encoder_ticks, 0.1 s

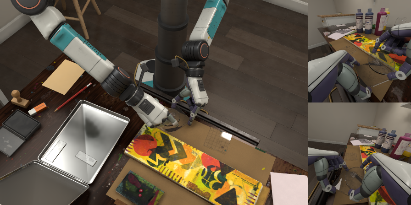R joints 29 51 -78 90 91 -6 -7, 394 -120 52, -11 50 -86, 91 40 11, 41, tips 15 2 122, 15 85 118, 7 32 72, -8 28 66, -16 31 57. L joints -9 4 -37 88 -33 -36 92, 370 -61 13, 21 -54 -82, -92 -40 3, 43, tips 17 -1 122, 16 -86 123, 7 -32 70, -8 -28 64, -17 -31 57. Torso joints 565. Camera 910 -291 896, -57 13 -81, 23 97 0
2383,2624,1155,3074,3085,1982,1966,41,15,2,122,15,85,118,7,32,72,-8,28,66,-16,31,57,1945,2090,1622,3048,1674,1635,3091,43,17,-1,122,16,-86,123,7,-32,70,-8,-28,64,-17,-31,57,565

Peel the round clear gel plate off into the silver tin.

2393,2634,1155,3087,3027,1968,2036,26,16,18,122,16,73,117,7,33,70,-8,29,63,-16,31,57,1945,2088,1623,3043,1670,1638,3094,28,16,-20,122,17,-72,123,7,-32,70,-8,-28,62,-16,-31,57,565
